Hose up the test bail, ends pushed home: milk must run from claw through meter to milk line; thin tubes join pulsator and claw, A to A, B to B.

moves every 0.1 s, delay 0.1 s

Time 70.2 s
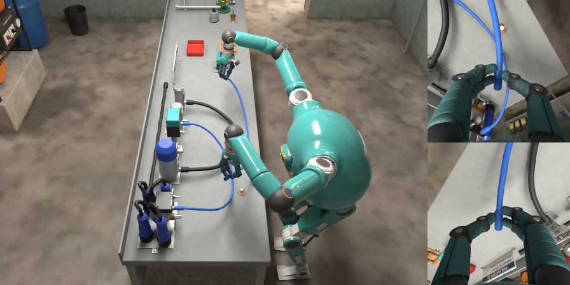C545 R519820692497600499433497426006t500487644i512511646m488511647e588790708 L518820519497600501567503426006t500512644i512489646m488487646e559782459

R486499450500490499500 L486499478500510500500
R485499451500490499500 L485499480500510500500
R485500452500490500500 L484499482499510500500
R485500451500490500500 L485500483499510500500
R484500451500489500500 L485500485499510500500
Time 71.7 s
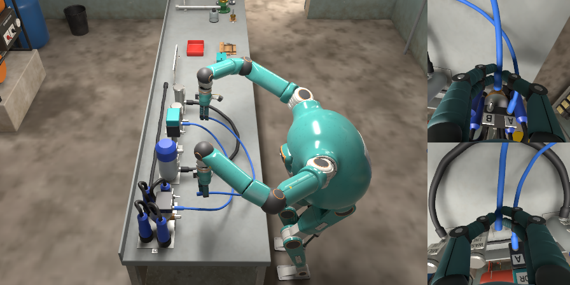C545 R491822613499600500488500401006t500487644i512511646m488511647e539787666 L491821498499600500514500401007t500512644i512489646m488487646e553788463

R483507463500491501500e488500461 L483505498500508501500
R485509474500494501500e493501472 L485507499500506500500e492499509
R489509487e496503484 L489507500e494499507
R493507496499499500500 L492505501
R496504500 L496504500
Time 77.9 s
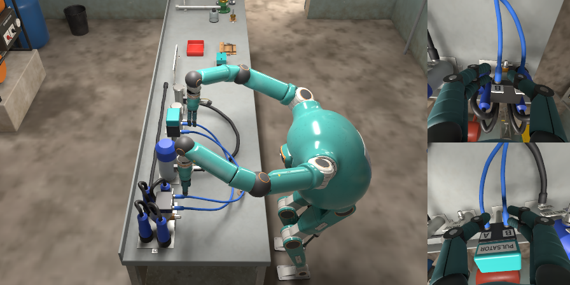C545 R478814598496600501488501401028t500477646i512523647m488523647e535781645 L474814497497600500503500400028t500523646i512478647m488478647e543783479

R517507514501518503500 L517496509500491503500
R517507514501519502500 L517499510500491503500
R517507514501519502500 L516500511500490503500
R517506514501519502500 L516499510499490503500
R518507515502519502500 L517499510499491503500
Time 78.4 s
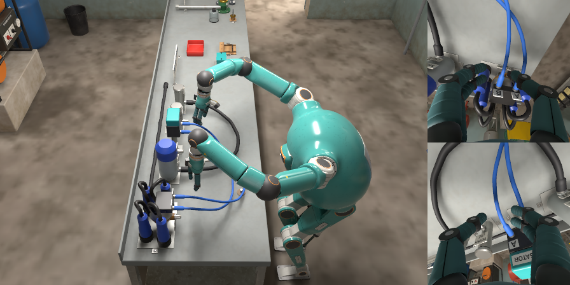C545 R489817606491599505451500413041t500470646i512529647m488529647e539781660 L484810503491600498521500402042t500530646i512471647m488471647e549780471

R519507515502519502500 L518499511499491503500
R518507515502518501500e511496518 L518498511499490502500
R518507516502518501500 L518498512499490502500
R518507516502519502500 L518498512499491503500
R519507515503519501500 L518498512499491503500
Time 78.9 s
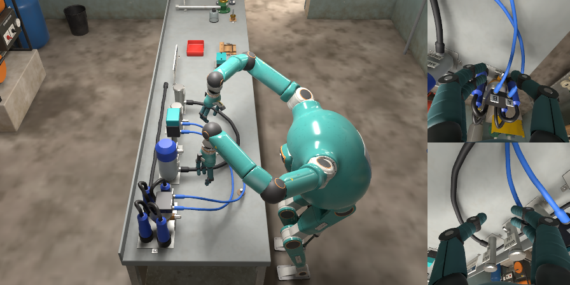C545 R499821615490599512424500435041t500470646i512529647m488529647e544779669 L494809509486599493538499408042t500530646i512471647m488471647e554779467

R519507515503518501500 L518498511499491502500e506494498
R519507515503518501500 L518498511499491502500e506491500
R519507516502519501500 L518498512499490503500e504493501
R519507516503519501500 L518499513498490503500
R519507516503519500500 L519499512498491502500
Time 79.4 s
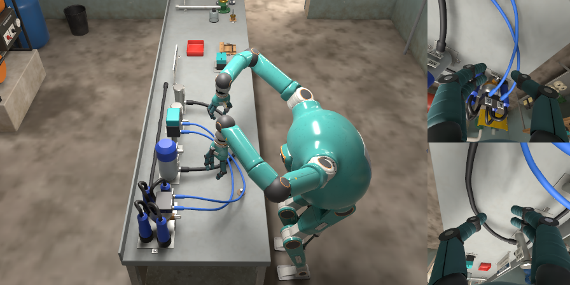C545 R509825622492598520408500461041t500470646i512529647m488529647e549779677 L502808514483598489552500415042t500530646i512471647m488471647e557776466

R519507516503519500500 L519498512498491502500e504489504
R519508516503519500500 L519499512498490502500e506485506
R519508516503518500500 L519499513498490502500e504487507
R520509517503518500500 L519500513498491502500
R520509517503518500500 L519502513498491502500
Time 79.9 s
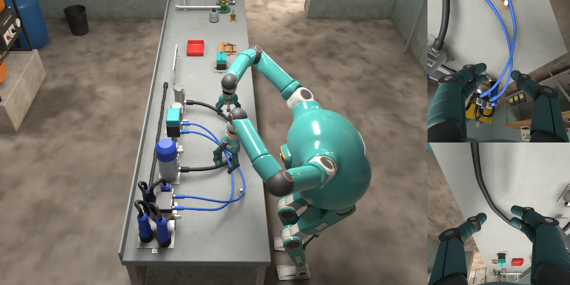C545 R521829632500596527400501499041t500470646i512529647m488529647e554779683 L514807521480596481568500427042t500530646i512471647m488471647e559770469

R519511516502515499500 L517505511498493501500
R516511514502512499500 L514506509499496501500
R512510511502508499500 L509505506500498501500
R508507507501505500500 L505504503500498500500
R504503503
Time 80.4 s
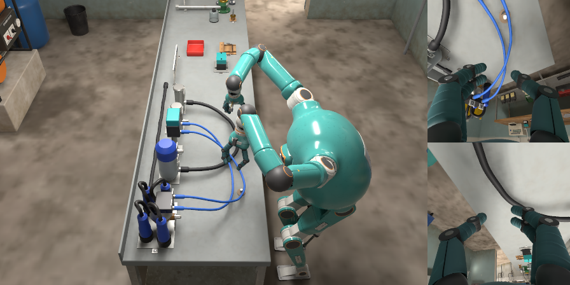C545 R530835640508595530403501525041t500470646i512529647m488529647e559781689 L522809527480595476576500435042t500530646i512471647m488471647e558768471

R501501501 L501501501
hold
L500500500
hold
B500498501
B500496502
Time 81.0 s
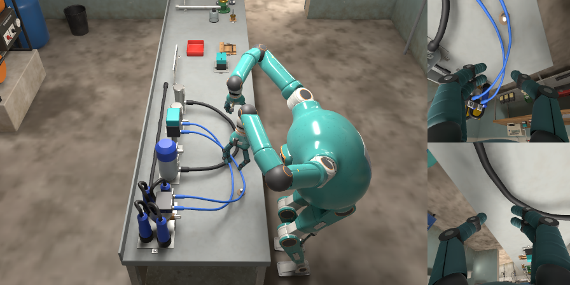C545 R531836641508595530404500527041t500470646i512529647m488529647e560782690 L523810527480595476577500436042t500530646i512471647m488471647e558768472

B501493502
B501489503
B501486505
B500483506
B501481507
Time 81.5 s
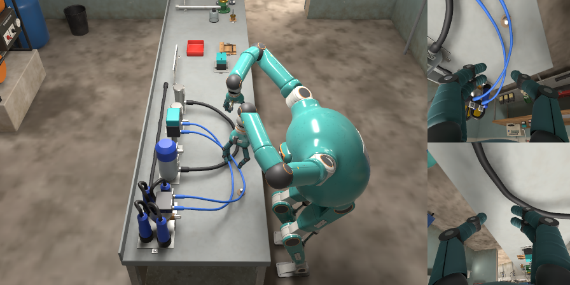C545 R530836644508595530403500526041t500470646i512529647m488529647e558782694 L523810530481595476577500437042t500530646i512471647m488471647e559768475

B501478508
B501476509
B501473509
B502471510
B502468511
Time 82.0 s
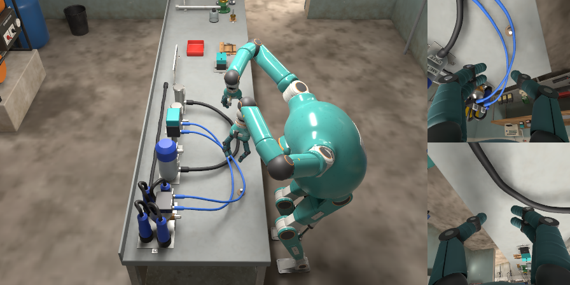C545 R527836653507595530403500523041t500470646i512529647m488529647e554782704 L524810539481595475579500439042t500530646i512471647m488471647e561768486

B502467512
B502465512
B502464513
B502463513
B502462514
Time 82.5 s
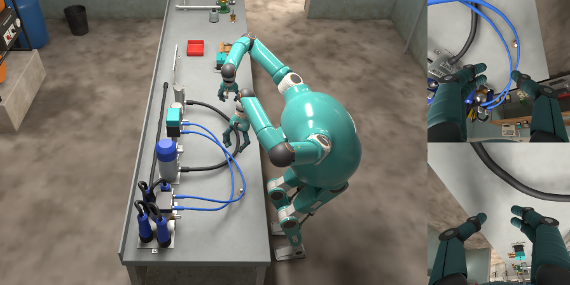C545 R523836667506595531402500518041t500470646i512529647m488529647e547782719 L524810553483595475582500443042t500530646i512471647m488471647e564768501

B502461514
B502461514
B502461514
B502461514
B502461513
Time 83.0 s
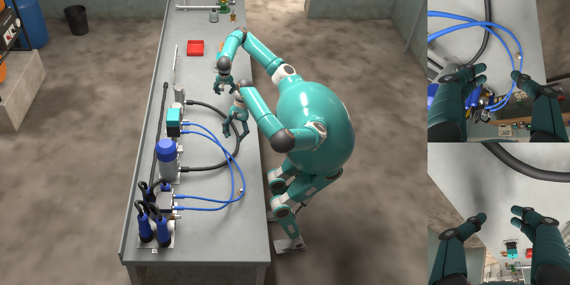C545 R517836683504595531401500513041t500470646i512529647m488529647e539782736 L524810569484595474585500447042t500530646i512471647m488471647e567768519

B502462513
B502463513
B502464513
B502465513
B502466512
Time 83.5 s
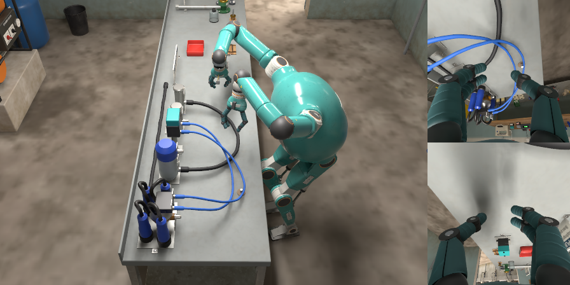C545 R510836698503595531400500508041t500470646i512529647m488529647e529782752 L523810585485595473587500451042t500530646i512471647m488471647e568768537

B502468511
B501470511
B501472510
B501475509
B501477508
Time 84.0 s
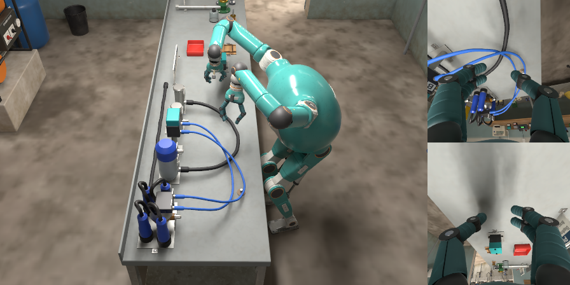C545 R504836710501595531400500504041t500470646i512529647m488529647e521782764 L522810597487595472589500455042t500530646i512471647m488471647e569768551

B501479507
B501482506
B501486505
B501489504
B501491503
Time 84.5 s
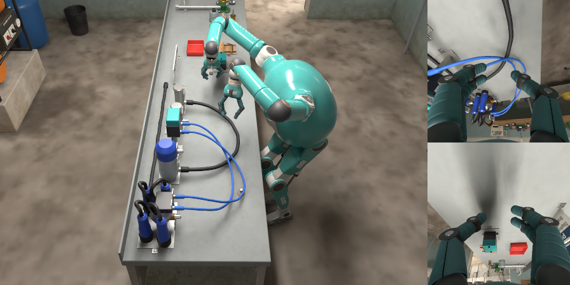C545 R500836717501595531400500501041t500470646i512529647m488529647e515782772 L521810605487595472591500458042t500530646i512471647m488471647e569768560

B500494502
hold
hold
hold
hold
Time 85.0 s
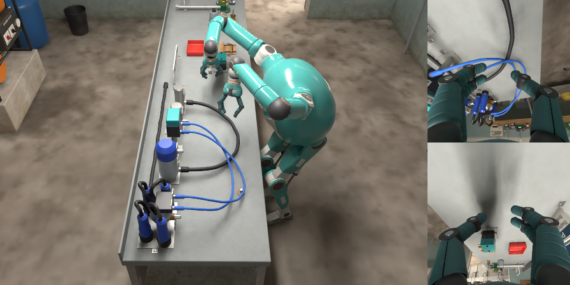C545 R499836719500595531400500500041t500470646i512529647m488529647e514782774 L521810607487595472591500458042t500530646i512471647m488471647e569768563

hold
hold
hold
R493502501
R483505502
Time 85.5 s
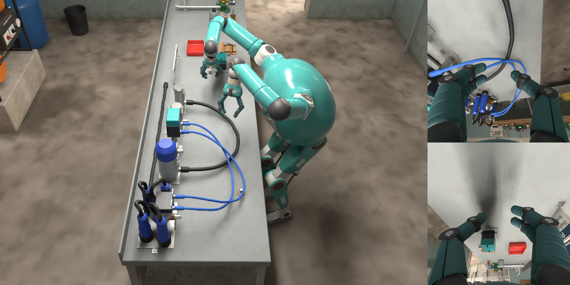C545 R499836719500595531400500500041t500470646i512529647m488529647e514782774 L521810607487595472591500458042t500530646i512471647m488471647e569768563

R468509504
R455512505
R449512506500500501500
R449512506
R449511506500500503500e491507489
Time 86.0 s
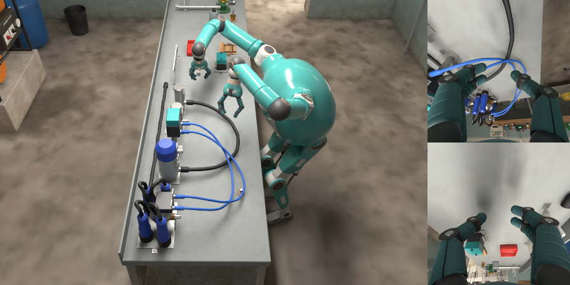C545 R480840722501595531400500501042t500470646i512529647m488529647e510786772 L521810607487595472591500458042t500530646i512471647m488471647e569768563

R449510506500500504500e491504486
R448507506500499505500
R447507507500499505500
R448507507499500506500
R449506506499500506500
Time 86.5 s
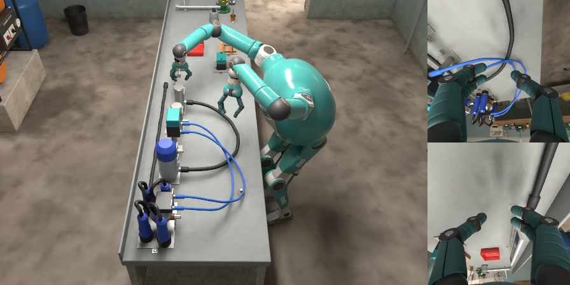C545 R452845726495595531400495500042t500470646i512529647m488529647e505790764 L521810607487595472591500458042t500530646i512471647m488471647e569768563

R456505505500500505500
R465504503500500504500
R477503502500500504500
R487501501
R494500501
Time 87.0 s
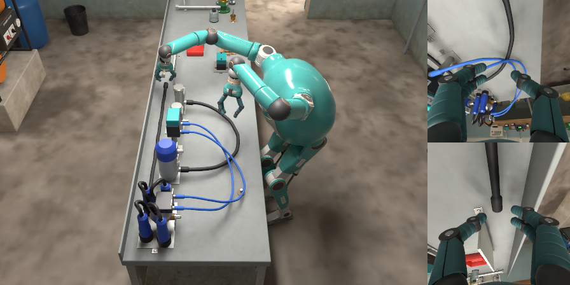C545 R431848729488594531401487501042t500470646i512529647m488529647e500795754 L521810607487595472591500458042t500530646i512471647m488471647e569768563

R498500500
hold
hold
R500501500
R501505500
R503511500
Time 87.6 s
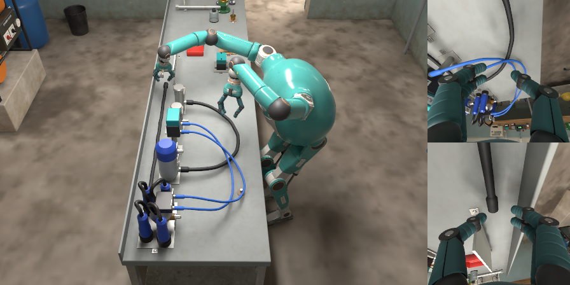C545 R430848729487594531401486501042t500470646i512529647m488529647e499795753 L521810607487595472591500458042t500530646i512471647m488471647e569768563

R505518500
R505523500500499501500
R503522500
R501518500500500500500
R500512500
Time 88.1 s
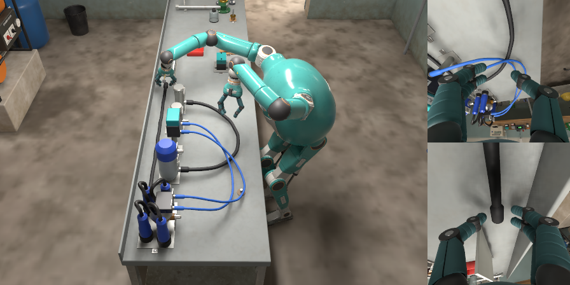C545 R432858729486594531401485500042t500470646i512529647m488529647e499799756 L521810607487595472591500458042t500530646i512471647m488471647e569768563

R499508500
R499505501
R500503501
hold
Rt500504500i500495500m500495500
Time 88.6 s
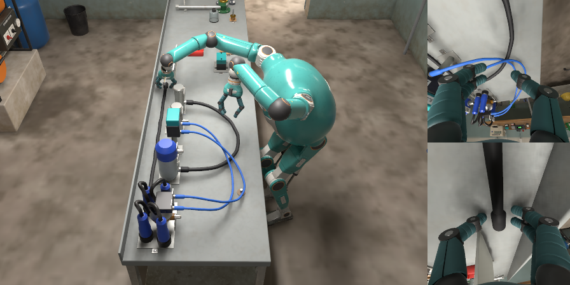C545 R432861729487594531401486500041t500470645i512529647m488529647e499801756 L521810607487595472591500458042t500530646i512471647m488471647e569768563

Rt500504500
R499502500t500505500i500495500m500494500
R499501500t500504500i500495500m500494500
Rt500504500i500495500m500494500
Rt500504500i500495500m500494500
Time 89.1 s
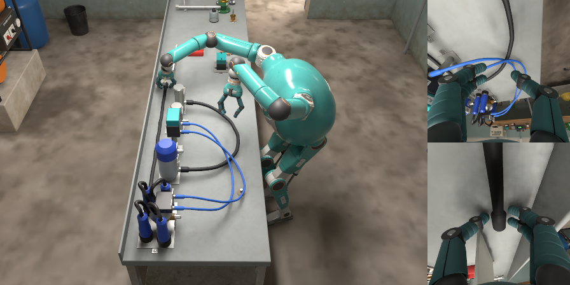C545 R432862729487594531401486500030t500475645i512523647m488522647e499801756 L521810607487595472591500458042t500530646i512471647m488471647e569768563

Rt500504501i500495500m500494500
Rt500504501i500495500m500494500
R500501500t500499500i500495500m500500499
Ri500495500m500500499
Ri500497500
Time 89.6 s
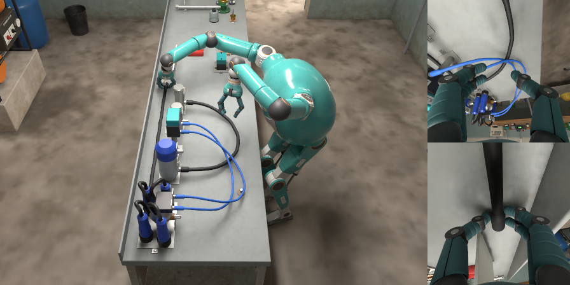C545 R432861729486594531401486500022t500478646i512516647m488518647e499801756 L521810607487595472591500458042t500530646i512471647m488471647e569768563

R500502501t500516495i500490496m500487496
Rt500529487i500480491m500477491
Rt500538479i500472485m500470486
hold
Rt500535480
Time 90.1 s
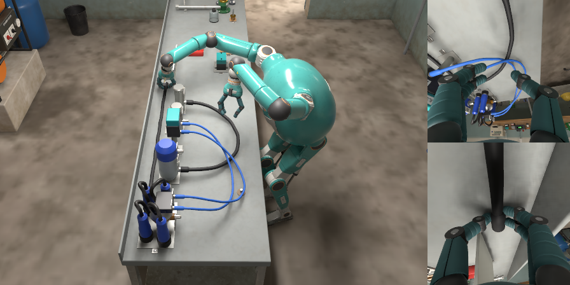C545 R432862729487594531401486500017t500481645i512514646m488517646e499801756 L521810607487595472591500458042t500530646i512471647m488471647e569768563

Ri500473486
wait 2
R501495496
R503488492500500499500
R514480485500502495500t500530485i500477489m500475489
R527476482500504491500t500526488i500481491m500479491
R538479484500505491500
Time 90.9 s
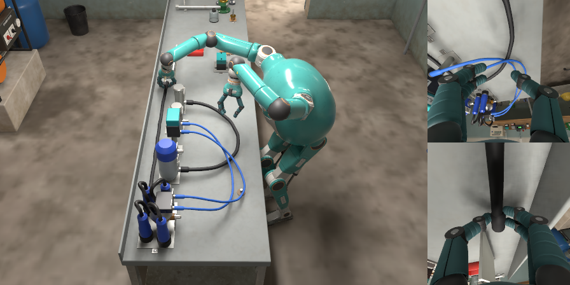C545 R434857726490595531401489502017t500481645i512514646m488517646e499799755 L521810607487595472591500458042t500530646i512471647m488471647e569768563

R545486490500506493500t500529485i500478489m500476489
R548490494500507495500t500532483i500475488m500473488e508490519
R549490496499507498500t500535480i500472486m500471486e510488520
R549490499500507499500
R550490501500507499500
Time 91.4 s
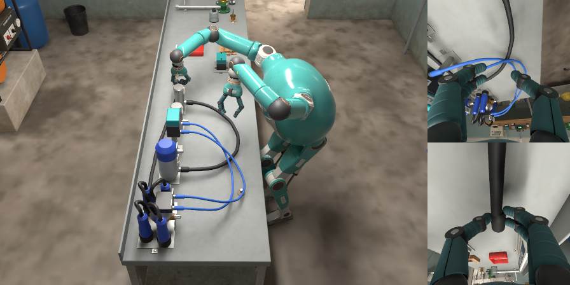C545 R458849720503595531401499513017t500481644i512515647m488517646e502793761 L521810607487595472591500458042t500530646i512471647m488471647e569768563

R549488504499507499500
R548487508499506499500
R548486509500506499500
R546486509500505499500e517488520
R539488508500504499500e515490517
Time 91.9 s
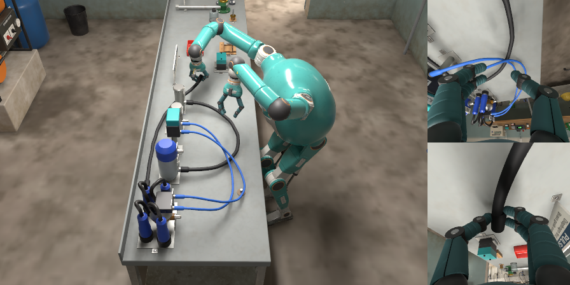C545 R485843722507595530403499525017t500482644i512515647m488517646e510789773 L521810607487595472591500458042t500530646i512471647m488471647e569768563

R531491507500503498500
R520494505
R512496502499501499500
R506498501
R502499500
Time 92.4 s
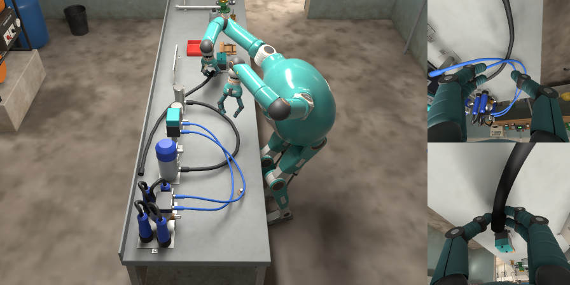C545 R499838725510595529405500531017t500482644i512515647m488517646e516786779 L521810607487595472591500458042t500530646i512471647m488471647e569768563

R500500500500499500500
hold
hold
B499500495
B497500486
R501499500 B494501475
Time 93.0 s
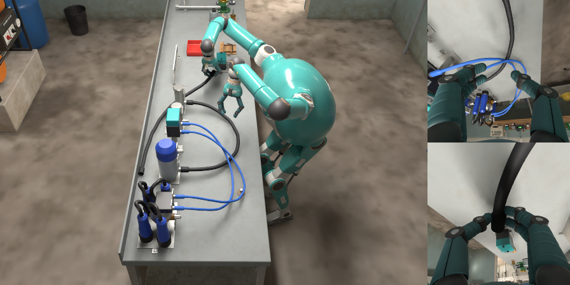C545 R500838726510595529405500532017t500482644i512515647m488517646e516786780 L520810607487595472591500458042t500530646i512471647m488471647e569768563

B491501465
B489501456
B487502448
B485502440
B484502434
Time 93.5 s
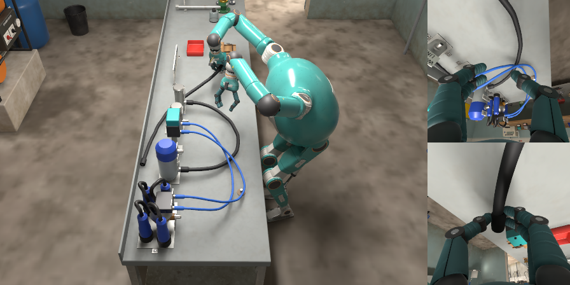C545 R513838741514595528411500545017t500482644i512515647m488517646e536786793 L516810621484595474584499445042t500530646i512471647m488471647e557768570

B483503429
B482503425
B481503421
B481503421
B481504420
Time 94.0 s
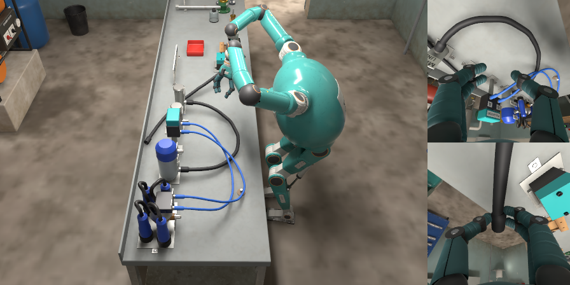C545 R542838765521595523426500567017t500482644i512515647m488517646e579786809 L513810649477595479566499425042t500530646i512471647m488471647e539768589

B481504421
B482503423
B483502428
B484502433
B485502439
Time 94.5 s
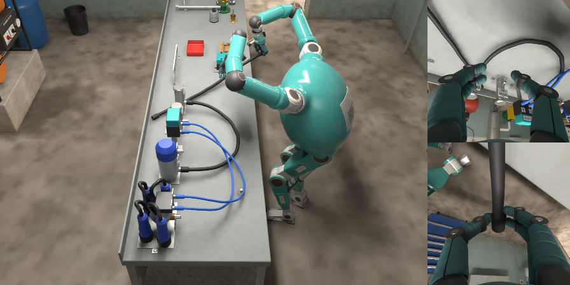C545 R580838781527595516448500586017t500482644i512515647m488517646e628786812 L518810679472595487541499409042t500530646i512471647m488471647e526768614

B487502447
B489502455
R499500500 B491501464
B494501474
B496500483
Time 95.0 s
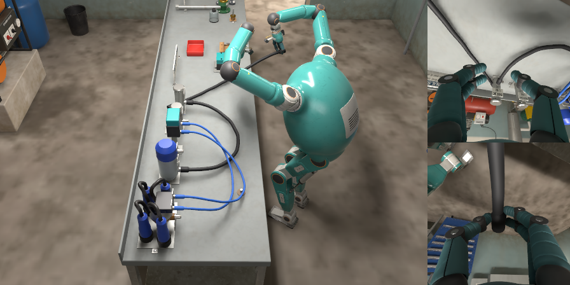C545 R607838786529595510466500594017t500482644i512515647m488517646e659786807 L527810697470595492523500403042t500530646i512471647m488471647e521768631

hold
hold
hold
hold
hold
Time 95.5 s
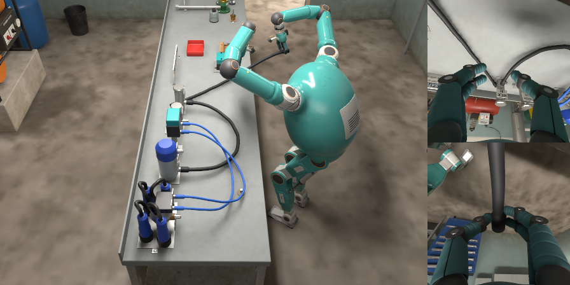C545 R611838786530595509468501595017t500482644i512515647m488517646e664786806 L528810699470595493520500402042t500530646i512471647m488471647e521768634

hold
R505499503500499500500 L494503503500498500500
R512498508500498500500 L486508507500496500500
R524496516500497500500 L474515513500493500500
R534493522500495501500 L464520518500490500500
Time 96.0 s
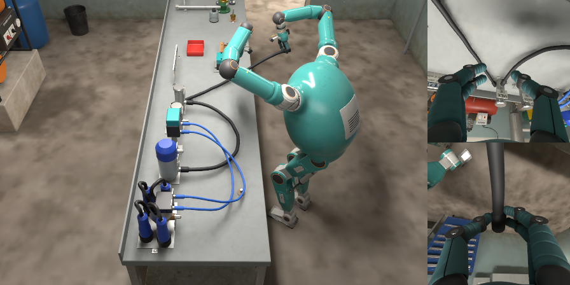C545 R614838788530595510466501594017t500482644i512515647m488517646e667786805 L524812701470595492524500403042t500530646i512471647m488471647e520769635

R539492524500494501500 L459523521500489500500
R539493524500494500500 L458525522500489501500e494512520
R538493525500494500500 L459527521501489501500e495511521
R538493525500495500500 L462529519501490501500
R539493524501495500500 L467535516501491501500
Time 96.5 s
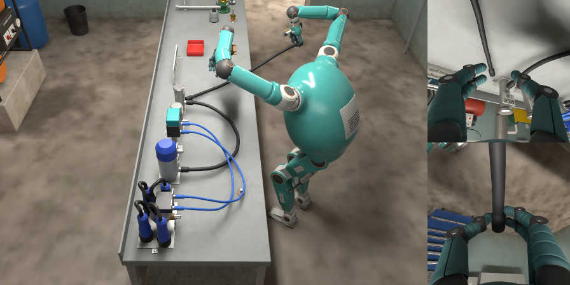C545 R635834801528595513456501590017t500482644i512515647m488517646e691789800 L502826713473595486544499410042t500530646i512471647m488471647e517776645

R537494523501494499500 L474541513500493500500
R532493520500495499500 L483538509500496500500
R525494516500496500500 L491532505501498501500
R517496510 L496522502501499501500
R510498506500498500500 L498513501
